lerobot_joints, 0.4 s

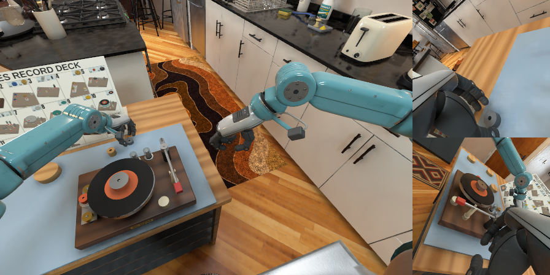R joints 68 63 -64 124 87 -61 -14, 407 -176 172, 0 0 -100, 35 94 0, 10, tips 18 29 106, 18 65 107, 6 43 75. L joints 74 17 -80 50 64 -42 10, 671 121 38, 1 1 -100, -90 44 0, 39, tips 15 -20 124, 24 -73 125, 6 -74 125. Torso joints 309. Base. Head -18 49. Camera 142 -24 562, 63 -20 -75, -30 -95 0
{"right_j1.pos": 67.6, "right_j2.pos": 62.6, "right_j3.pos": -63.6, "right_j4.pos": 123.5, "right_j5.pos": 87.3, "right_j6.pos": -61.0, "right_j7.pos": -13.9, "right_grip.pos": 10, "right_thumb_x.pos": 17.8, "right_thumb_y.pos": 29.2, "right_thumb_z.pos": 106.3, "right_index_x.pos": 17.7, "right_index_y.pos": 64.9, "right_index_z.pos": 107.5, "right_middle_x.pos": 6.2, "right_middle_y.pos": 43.5, "right_middle_z.pos": 74.6, "left_j1.pos": 74.4, "left_j2.pos": 17.2, "left_j3.pos": -79.8, "left_j4.pos": 50.0, "left_j5.pos": 64.4, "left_j6.pos": -41.9, "left_j7.pos": 9.9, "left_grip.pos": 40, "left_thumb_x.pos": 15.0, "left_thumb_y.pos": -20.0, "left_thumb_z.pos": 124.3, "left_index_x.pos": 23.9, "left_index_y.pos": -73.3, "left_index_z.pos": 125.3, "left_middle_x.pos": 6.0, "left_middle_y.pos": -74.1, "left_middle_z.pos": 124.8, "t1.pos": 308.9, "forward.pos": 0.0, "left.pos": 0.0, "turn_left.pos": 0.0, "pan.pos": -17.8, "tilt.pos": 48.6}

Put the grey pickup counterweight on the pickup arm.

{"right_j1.pos": 67.6, "right_j2.pos": 62.6, "right_j3.pos": -63.6, "right_j4.pos": 123.5, "right_j5.pos": 87.3, "right_j6.pos": -61.0, "right_j7.pos": -13.9, "right_grip.pos": 10, "right_thumb_x.pos": 18.2, "right_thumb_y.pos": 28.6, "right_thumb_z.pos": 106.2, "right_index_x.pos": 17.7, "right_index_y.pos": 64.9, "right_index_z.pos": 107.4, "right_middle_x.pos": 6.1, "right_middle_y.pos": 43.5, "right_middle_z.pos": 74.7, "left_j1.pos": 73.3, "left_j2.pos": 16.2, "left_j3.pos": -79.6, "left_j4.pos": 47.8, "left_j5.pos": 64.6, "left_j6.pos": -40.5, "left_j7.pos": 8.6, "left_grip.pos": 20, "left_thumb_x.pos": 15.1, "left_thumb_y.pos": -29.4, "left_thumb_z.pos": 124.3, "left_index_x.pos": 23.9, "left_index_y.pos": -66.2, "left_index_z.pos": 125.4, "left_middle_x.pos": 5.9, "left_middle_y.pos": -64.2, "left_middle_z.pos": 124.9, "t1.pos": 308.8, "forward.pos": 0.0, "left.pos": 0.1, "turn_left.pos": 0.0, "pan.pos": -17.7, "tilt.pos": 48.6}
